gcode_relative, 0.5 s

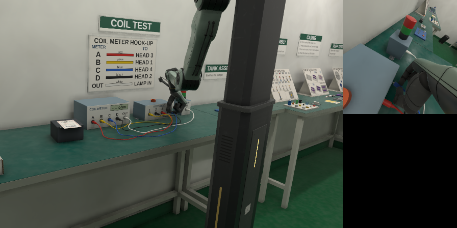R 532 -432 33, 18 22 -96, -22 -94 -26, 0, tips 23 42 128, 25 66 131, 8 54 76, -13 52 68. Base. Camera -567 1073 510, 57 -78 -25, -79 -60 8

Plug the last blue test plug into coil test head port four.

G91 G1 X7.3 Y0.6 Z1.8
M100 (thumb) -1.3 0.3 -0.4
